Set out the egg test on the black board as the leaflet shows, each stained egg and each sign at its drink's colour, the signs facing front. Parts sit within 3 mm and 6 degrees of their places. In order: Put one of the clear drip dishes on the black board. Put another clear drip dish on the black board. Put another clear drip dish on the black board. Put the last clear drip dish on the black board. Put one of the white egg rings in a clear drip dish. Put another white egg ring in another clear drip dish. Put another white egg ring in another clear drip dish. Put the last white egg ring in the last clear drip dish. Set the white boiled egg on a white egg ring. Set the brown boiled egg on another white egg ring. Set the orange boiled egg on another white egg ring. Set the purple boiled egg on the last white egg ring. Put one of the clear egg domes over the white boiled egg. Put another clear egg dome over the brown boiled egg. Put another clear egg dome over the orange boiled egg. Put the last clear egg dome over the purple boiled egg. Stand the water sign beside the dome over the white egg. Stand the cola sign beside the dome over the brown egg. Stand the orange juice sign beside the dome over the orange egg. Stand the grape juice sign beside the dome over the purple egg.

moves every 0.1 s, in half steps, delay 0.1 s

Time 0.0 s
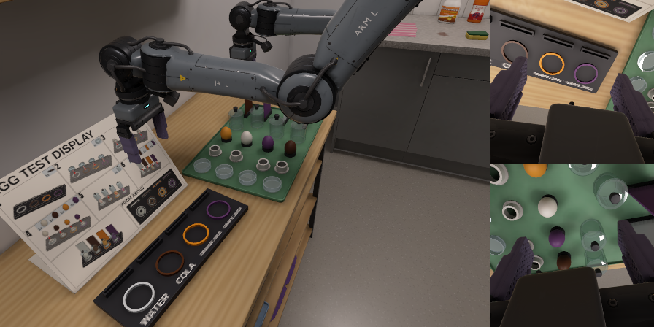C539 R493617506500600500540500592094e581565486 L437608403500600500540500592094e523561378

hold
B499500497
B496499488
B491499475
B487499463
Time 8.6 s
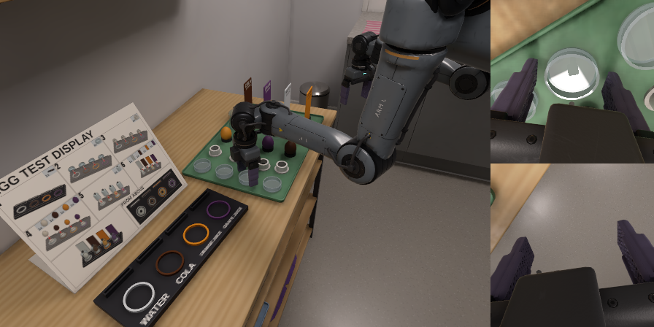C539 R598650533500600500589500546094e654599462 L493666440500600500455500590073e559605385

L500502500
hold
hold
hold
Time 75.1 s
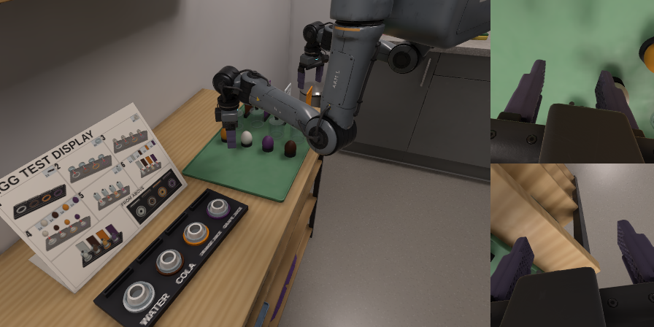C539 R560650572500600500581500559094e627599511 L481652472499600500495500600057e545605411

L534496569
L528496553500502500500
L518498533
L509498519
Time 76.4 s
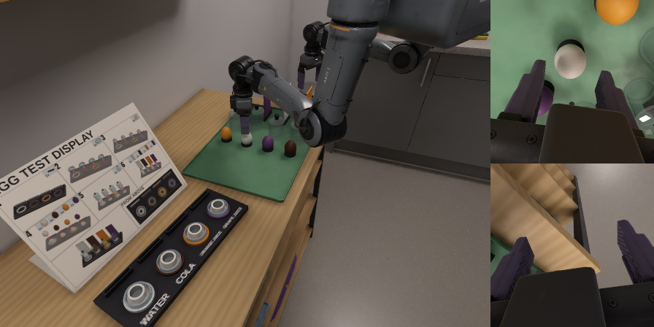C539 R560650572500600500581500559094e627599511 L491652490500600500498500600057e542605418

L501550499
L500542500
L500526500
L500514500500500500480
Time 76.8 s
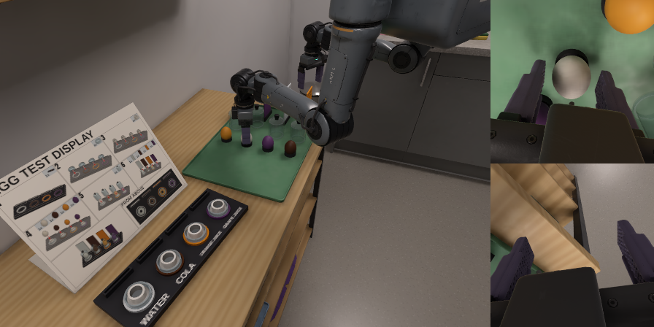C539 R560650572500600500581500559094e627599511 L491663490500600500498500600057e546605420

L500508500
hold
hold
L499500499
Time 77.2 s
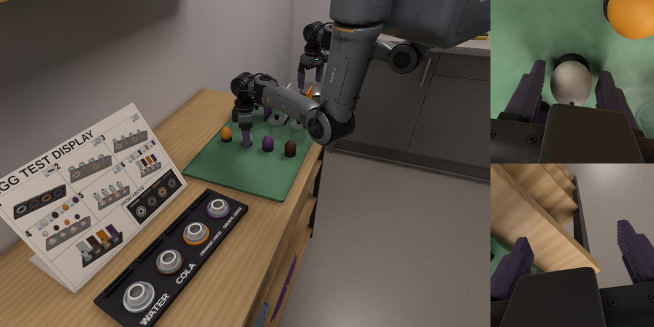C539 R560650572500600500581500559094e627599511 L491665490500600500498500600057e547605421

hold
hold
hold
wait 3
L501488501
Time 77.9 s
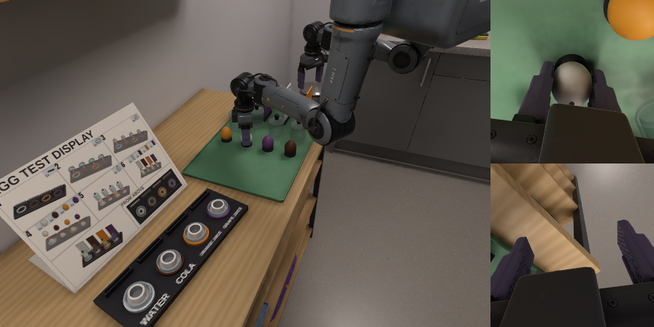C539 R560650572500600500581500559094e627599511 L491665490500600500498500600041e547605421

L501476499
L497464492
L491456478
L481460450
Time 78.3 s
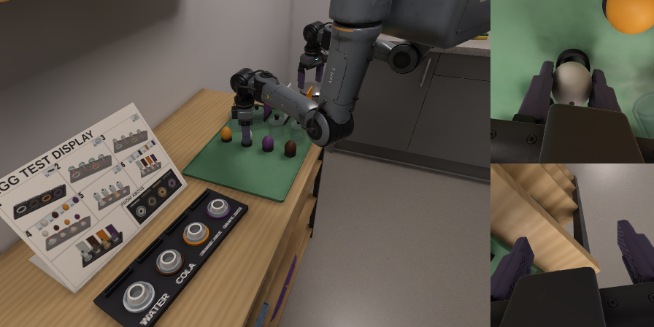C539 R560650572500600500581500559094e627599511 L491662490500600500498500600041e545605419

L471470425500496500500
L467478409500492500500
L463482404500490500500
L462486403500488500500
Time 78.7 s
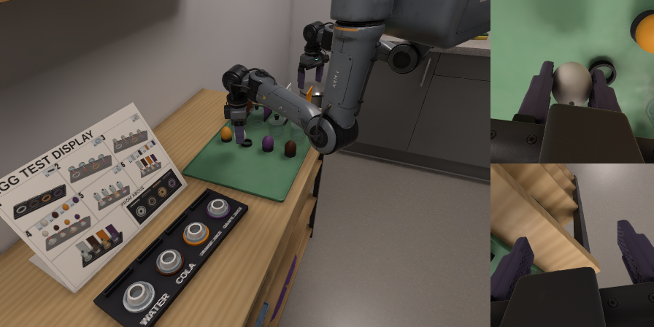C539 R560650572500600500581500559094e627599511 L486654477500600500496500600041e547605410

L460490401499486499500
L462494400499486499500
L462494400499484501500
L462494400499482501500
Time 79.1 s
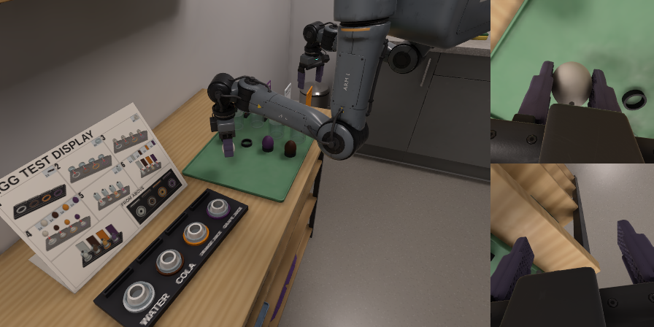C539 R560650572500600500581500559094e627599511 L477651452500600501485499599041e552605406

L462494403500482500500
L462494403500482500500
L460494401497480500500
L460494398497480500500
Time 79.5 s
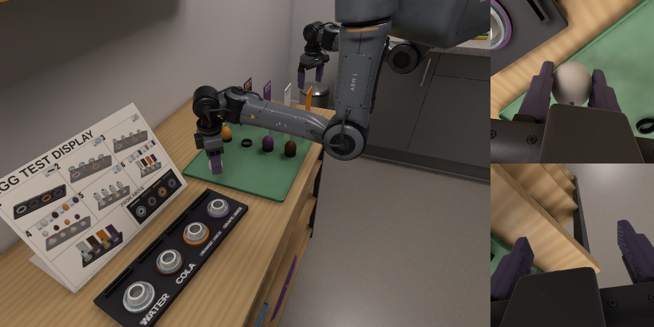C539 R560650572500600500581500559094e627599511 L468649430500600501471499596041e553605406

L459494400499480501500
L460494401500480500500e472500512
L463494401500482500500e468500514
L463494401499482501500e462498509
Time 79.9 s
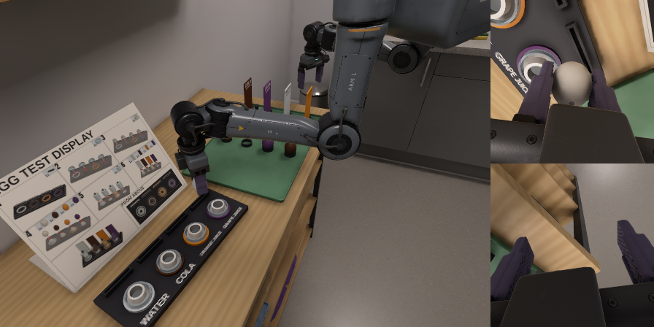C539 R560650572500600500581500559094e627599511 L459648408500600501457499590041e547605408

L460494401497482500500e455494496
L460492401499482499500e446492488
L462492400500484500500e445488480
L462494400499486501500
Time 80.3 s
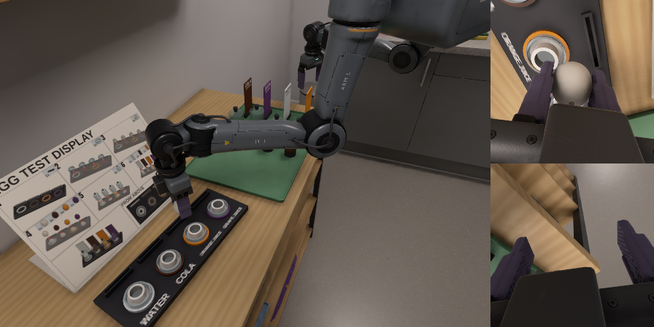C539 R560650572500600500581500559094e627599511 L451647386501600500445500583041e537604408

L462496400499486501500
L462500400499488501500
L460502401499490501500
L461506404499492501500
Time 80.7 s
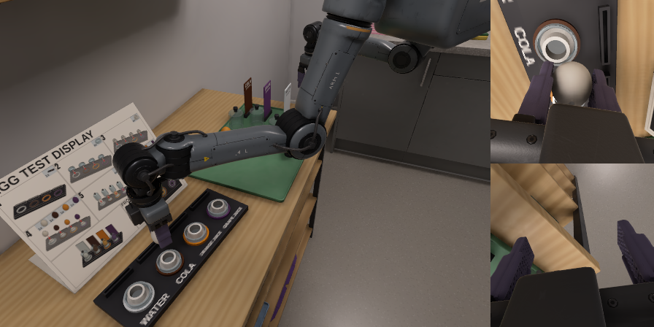C539 R560650572500600500581500559094e627599511 L442646364500600501437499577041e524599401

L465510408
L471518425
L478524444
L489524468
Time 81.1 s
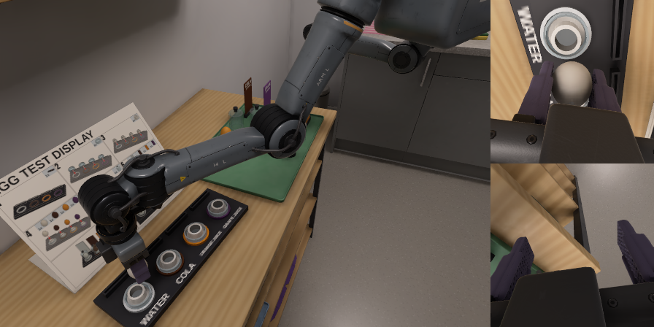C539 R560650571500600500581500559094e627599511 L434649345500600501434499575041e511591393

L495518487
L500512497
hold
L499500499
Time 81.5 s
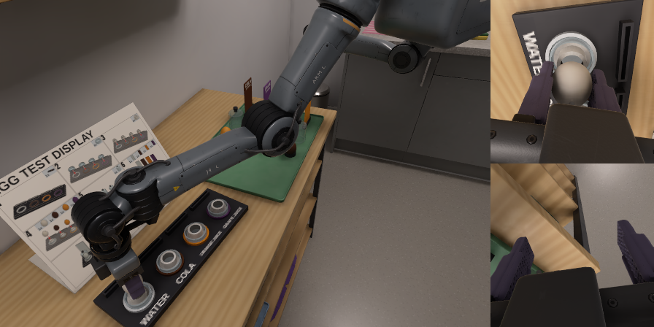C539 R560650572500600500581500559094e627599511 L433653340499600500434499575041e508588390

hold
hold
hold
L500504500
L501508499
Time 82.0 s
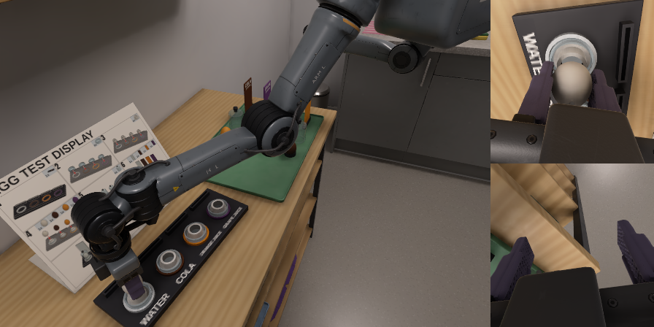C539 R560650572500600500581500559094e627599511 L433653340499600500434499575041e507588390

L500512500
L500514500
L500514500
L500510500499500499512
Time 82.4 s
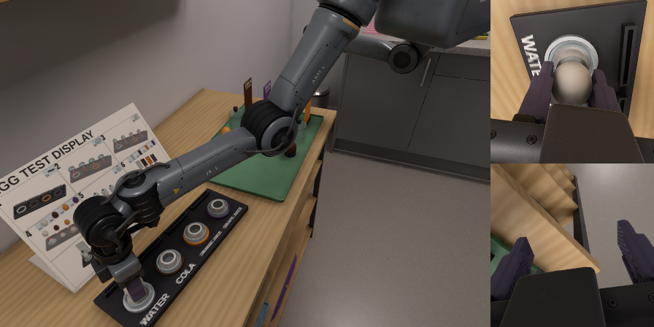C539 R560650572500600500581500559094e627599511 L433656340499600500434500575041e507588390

hold
hold
hold
hold
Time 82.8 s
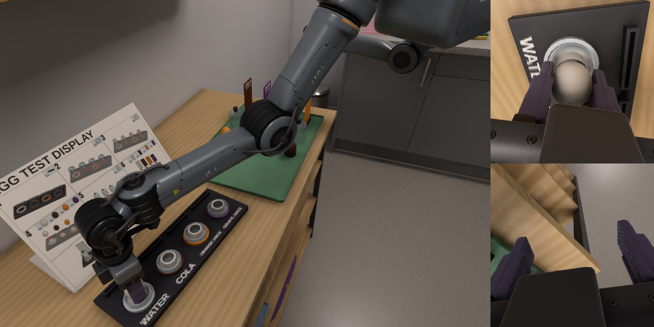C539 R560650572500600500581500559094e627599511 L433657340500600499434500575041e507588390

hold
hold
hold
L500488500
L500474500
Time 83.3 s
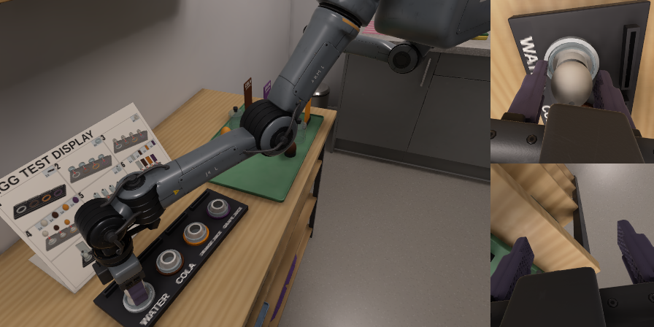C539 R560650572500600500581500559094e627599511 L433657340500600500434500575053e507588390

L499456499
L500446500
L500462500
L500488500
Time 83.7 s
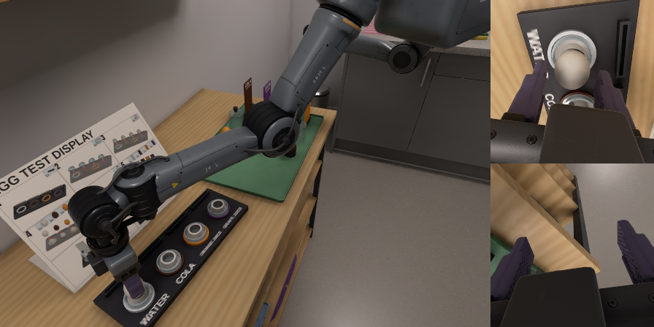C539 R560650572500600500581500559094e627599511 L433648340500600499434500575053e508589390

L500498503501500499504
L495488514
L486474530
L481474559500504500500
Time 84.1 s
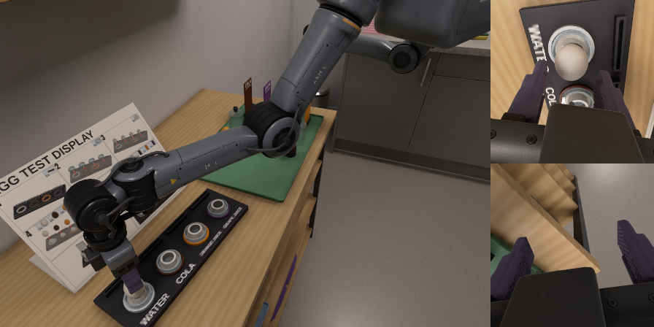C539 R560650572500600500581500559094e627599511 L432645341500600500434500575053e508589390

L479484584500510500500
L489494601500514500500
L497498606501516501500
L509502606501518501500
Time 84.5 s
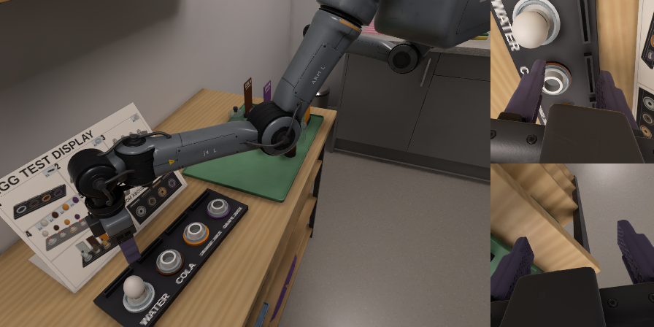C539 R560650572500600500581500559094e627599511 L429641358500600499439501579057e510592396

L520504602501520499500e542530546
L532506601501522499500e549530545
L541506597500522500500e554526539
L548508596500522500500e560524539
